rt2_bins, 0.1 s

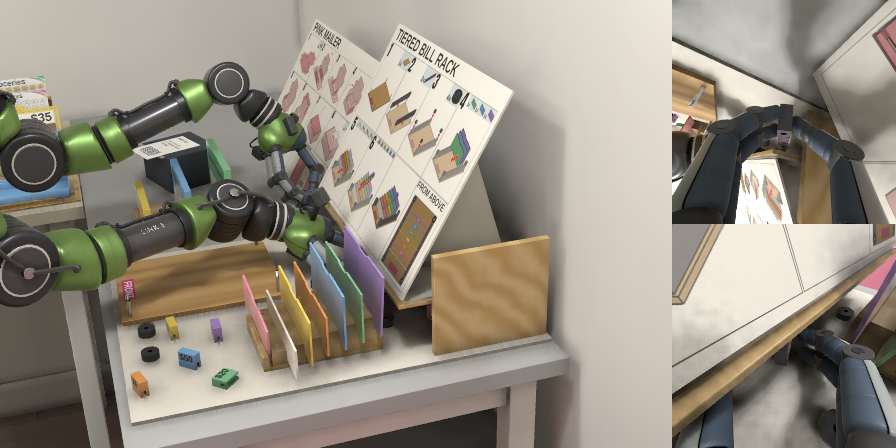R 746 -89 29, 63 -66 -40, -70 -71 8, 29, tips 0 -24 145, 12 22 146, -12 23 147. L 719 165 62, 15 -59 -79, 92 38 -10, 7, tips 0 14 145, 12 -11 145, -12 -11 146. Base. Camera 352 -1324 691, 25 88 -41, 95 -29 -5

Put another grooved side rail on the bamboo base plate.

0 129 128 128 128 128 128 196 128 128 128 128 128 128 128 128 128 128 128 128 128 128 128 255 128 128 128 128 128 128 128 128 128 128 128 128
